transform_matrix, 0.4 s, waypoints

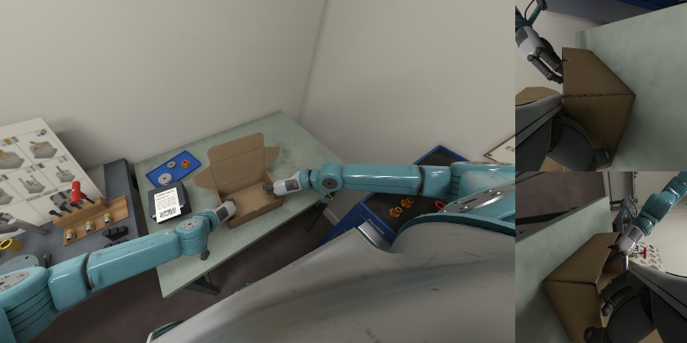R 414 -247 66, 67 0 -74, 5 100 5, 28, tips 14 25 123, 22 68 125, 4 68 125. L 439 -40 19, 67 4 -74, -8 100 -2, 4, tips 10 -37 123, 21 -55 123, 4 -56 123. Base. Head -26 52. Camera 115 -32 615, 56 -27 -79, -43 -90 0
right matrix: -0.742 0.054 0.669 0.414 0.071 0.997 -0.002 -0.247 -0.667 0.046 -0.744 0.066; gripper: 0.028; thumb: 0.014 0.025 0.123; index: 0.022 0.068 0.125; middle: 0.004 0.068 0.125
left matrix: -0.741 -0.076 0.667 0.439 -0.069 0.997 0.037 -0.040 -0.668 -0.019 -0.744 0.019; gripper: 0.004; thumb: 0.010 -0.037 0.123; index: 0.021 -0.055 0.123; middle: 0.004 -0.056 0.123
base: 0.000 0.000 0.000
head: -0.449 0.908

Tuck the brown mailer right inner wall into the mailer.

right matrix: -0.764 0.010 0.646 0.395 0.047 0.998 0.040 -0.250 -0.644 0.060 -0.763 0.116; gripper: 0.044; thumb: 0.015 0.017 0.124; index: 0.021 0.077 0.125; middle: 0.004 0.077 0.125
left matrix: -0.738 -0.072 0.671 0.440 -0.065 0.997 0.036 -0.039 -0.672 -0.018 -0.740 0.011; gripper: 0.000; thumb: 0.018 -0.060 0.113; index: 0.020 -0.044 0.119; middle: 0.005 -0.052 0.121
